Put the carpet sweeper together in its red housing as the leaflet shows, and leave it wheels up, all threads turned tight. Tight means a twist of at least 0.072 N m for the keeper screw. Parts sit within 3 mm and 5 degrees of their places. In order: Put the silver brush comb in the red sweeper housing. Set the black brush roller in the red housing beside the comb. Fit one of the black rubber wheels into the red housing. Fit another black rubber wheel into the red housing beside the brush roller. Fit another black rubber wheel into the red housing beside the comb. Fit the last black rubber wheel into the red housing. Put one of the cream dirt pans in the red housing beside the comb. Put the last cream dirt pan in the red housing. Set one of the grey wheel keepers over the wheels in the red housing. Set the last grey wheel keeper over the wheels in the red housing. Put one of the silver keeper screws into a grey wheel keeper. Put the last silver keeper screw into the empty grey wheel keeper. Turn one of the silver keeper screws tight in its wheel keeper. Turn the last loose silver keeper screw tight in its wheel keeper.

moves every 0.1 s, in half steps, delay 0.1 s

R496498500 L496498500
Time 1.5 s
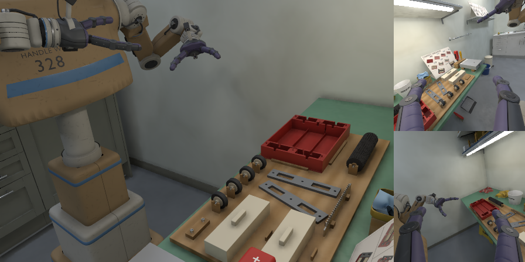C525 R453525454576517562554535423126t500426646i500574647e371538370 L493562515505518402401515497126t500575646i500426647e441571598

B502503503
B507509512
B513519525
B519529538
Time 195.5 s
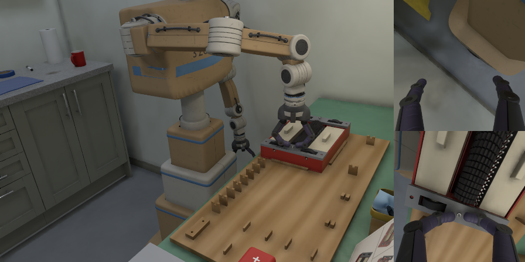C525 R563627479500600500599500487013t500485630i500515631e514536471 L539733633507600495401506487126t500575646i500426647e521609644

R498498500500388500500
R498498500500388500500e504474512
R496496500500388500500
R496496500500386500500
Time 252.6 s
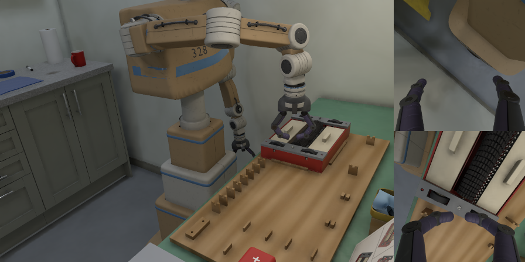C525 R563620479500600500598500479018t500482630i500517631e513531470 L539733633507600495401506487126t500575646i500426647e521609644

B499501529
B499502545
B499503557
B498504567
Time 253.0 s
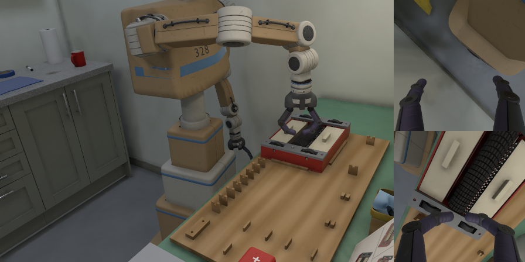C525 R573620489500600500600500491018t500482630i500517631e525531475 L532733640507600496403506476126t500575646i500426647e513609649

B498504574
B498503575
B498503575
B498504569
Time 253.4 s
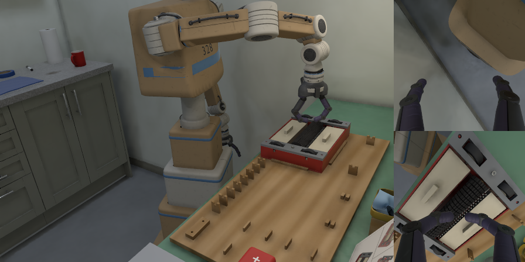C525 R588620512500600500599500512018t500482630i500517631e543531487 L516733650508600498410506456126t500575646i500426647e495609655

B498503561
B499502549
B499502534
B500501517
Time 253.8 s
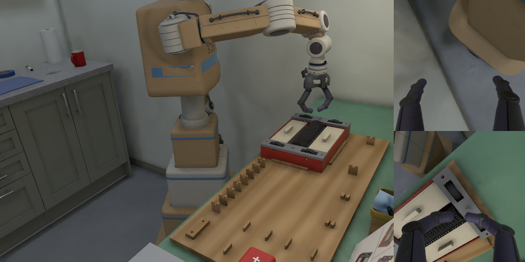C525 R596620529500600500596500527018t500482630i500517631e555531498 L503733655508600499418506443126t500575646i500426647e483609657

hold
hold
hold
hold
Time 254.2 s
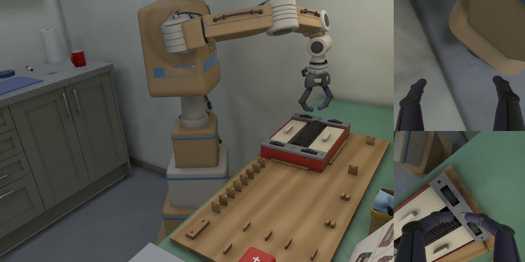C525 R596620529500600500596500527018t500482630i500517631e556531499 L503733655508600499418506443126t500575646i500426647e482609657

R498498498500480500500t500501500i500499500
R498498498500460500500
R498498498500444500500
R498496498500436500500
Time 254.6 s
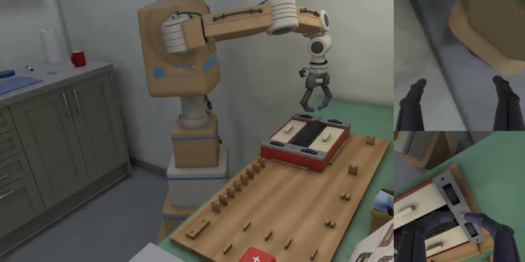C525 R596620529500600500584500554016t500483630i500516630e555530499 L503733655508600499418506443126t500575646i500426647e482609657

R500496496500434500500
R500498496500432500500
R498498498500434500500
R498498498500434500500
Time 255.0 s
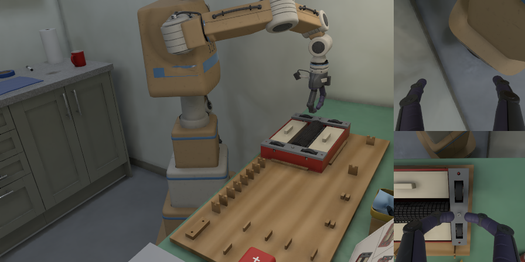C525 R596620529500600500555500583016t500483630i500516630e555528500 L503733655508600499418506443126t500575646i500426647e482609657

R500496498500428500500e498482508
R500498498500420500500
R500498496500406500500
R500498496500394500500e500500500
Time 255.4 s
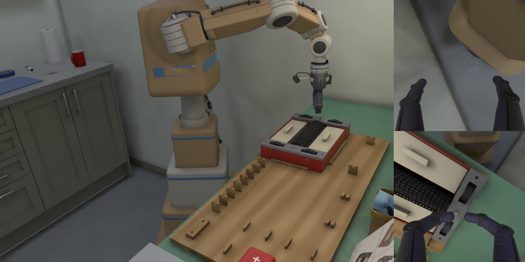C525 R597620528500600500492500600016t500483630i500516630e555525501 L503733655508600499418506443126t500575646i500426647e483609657

R500498496500386500500e500504496
R500498496500384500500e500504498
R500498494500384500500e500502500
R500496496500382500500e502504500 Le508498496
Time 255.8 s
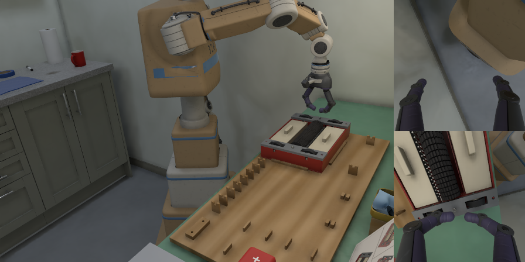C525 R597620528500600500421500562016t500483630i500516630e555525501 L503733655508600499418506443126t500575646i500426647e482609657

R500498496500384500500
R500498496500386500500e500500502
R500498496500384500500e502508498
R500498496500382498500
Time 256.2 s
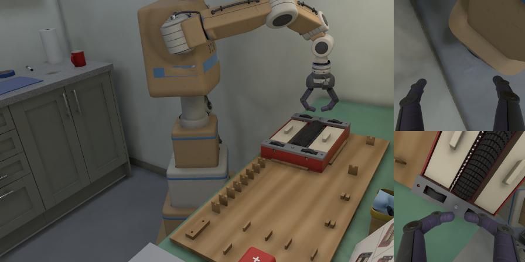C525 R598620527500600500401500485016t500483630i500516630e555526501 L503733655508600499418506443126t500575646i500426647e482609657

R500498496500382498500e500502502
R500498496500384500500e500504504
R500498498500384500500e502510502
R500496496500382500500
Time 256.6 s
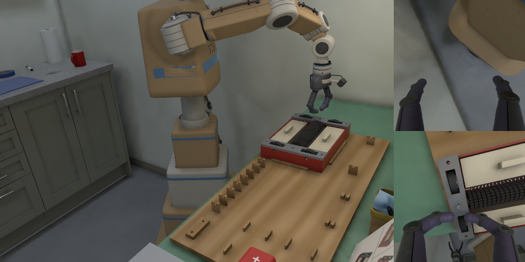C525 R598620527500600500435500424016t500483630i500516630e555526501 L503733655508600499418506443126t500575646i500426647e482609657

R500498496500382500500e502506502
R500498496500384500500
R500498496500390500500e500504504
R500500496500406498500e500504502
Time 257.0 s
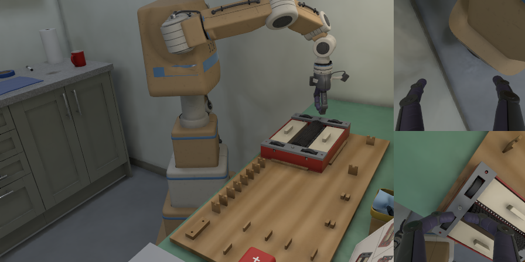C525 R599620527500600500510500401016t500483630i500516630e555525502 L503733655508600499418506443126t500575646i500426647e483609657

R498512498500436500500
R498524498500470500500
R498522498
hold
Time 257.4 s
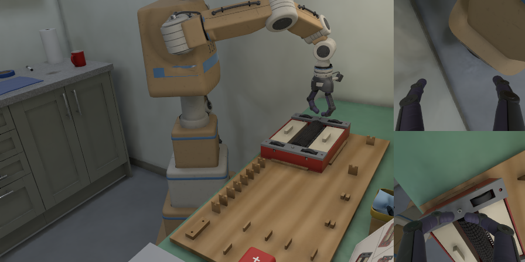C525 R599624526500600500539500408016t500483630i500516630e555528502 L503733655508600499418506443126t500575646i500426647e482609657

hold
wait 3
R498496500
R498496502
hold
